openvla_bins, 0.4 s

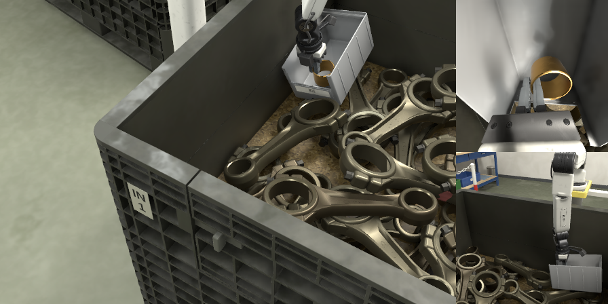R 236 -229 1716, 23 54 81, 84 31 -44, 4. Camera 1273, -4 -67 -74

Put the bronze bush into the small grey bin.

137 143 146 126 136 124 0
